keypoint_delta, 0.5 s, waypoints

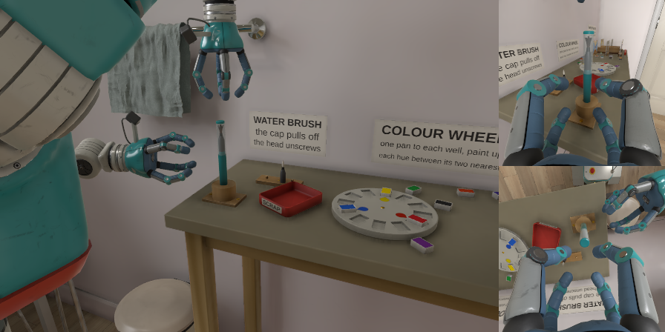R -53 99 690, 0 100 -1, -18 1 98, 42, tips 0 -27 123, 28 0 123, 0 28 123, -28 0 123. L -136 236 699, 100 0 -4, -3 -71 -71, 50, tips 0 32 123, 31 0 123, 0 -31 123, -31 0 123. Base. Camera 1187, -1 35 94, 100 3 0

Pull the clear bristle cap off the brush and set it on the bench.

R501506499499501497499501506t500500500i500500500m500500500r500500500 L514506499499501501499501500t500500500i500500500m500500500r500500500 B500500500
